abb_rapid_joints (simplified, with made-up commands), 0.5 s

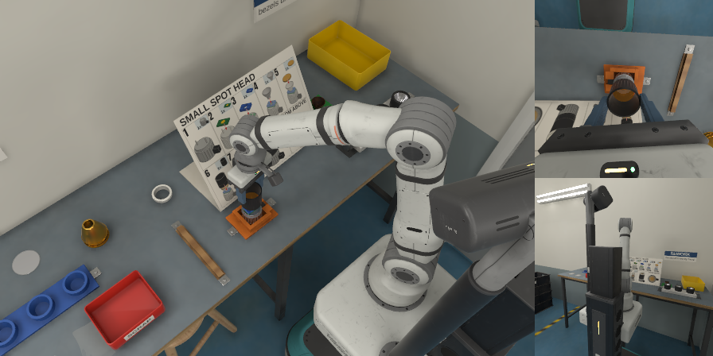R joints -24 8 116 0 55 -165, 445 171 136, 1 0 -100, -15 99 0, 56. Torso joints 397. Base. Camera -60 553 1120, 43 -37 -83, -65 -76 1
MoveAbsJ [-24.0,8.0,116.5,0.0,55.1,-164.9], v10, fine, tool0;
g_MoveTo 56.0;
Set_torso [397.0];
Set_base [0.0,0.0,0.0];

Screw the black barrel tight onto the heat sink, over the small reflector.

MoveAbsJ [-24.0,10.8,119.2,0.0,49.6,-164.8], v80, fine, tool0;
g_MoveTo 46.0;
Set_base [-0.2,0.0,0.0];
